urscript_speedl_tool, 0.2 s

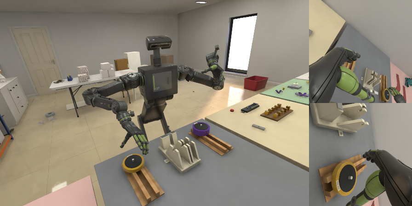R -137 479 564, -18 87 -47, 92 -2 -40, 96, tips 15 -21 118, 21 116 118, 4 117 119, -12 118 115, -28 113 96. L 333 231 888, -70 29 -65, -71 -39 59, 96, tips 15 12 123, 21 -106 124, 4 -106 125, -13 -107 122, -28 -104 102. Base. Camera 580, -3 39 92, 100 7 0

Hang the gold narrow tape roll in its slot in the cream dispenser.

speedl(in_tool([0.055, -0.006, -0.014, -0.19, -0.61, -0.34]), a=5) # right
rq_move(0) # right
set_thumb([-0.002, -0.014, -0.008]) # right
set_index([0.000, -0.006, 0.002]) # right
set_middle([0.000, -0.005, 0.006]) # right
set_ring([0.000, 0.000, 0.000]) # right
set_little([0.000, 0.000, 0.000]) # right
speedl(in_tool([0.000, 0.000, 0.000, 0.00, 0.00, 0.00]), a=5) # left
rq_move(0) # left
set_thumb([0.000, 0.000, 0.000]) # left
set_index([0.000, 0.000, 0.000]) # left
set_middle([0.000, 0.000, 0.000]) # left
set_ring([0.000, 0.000, 0.000]) # left
set_little([0.000, 0.000, 0.000]) # left
set_base([0.000, 0.000, 0.00])
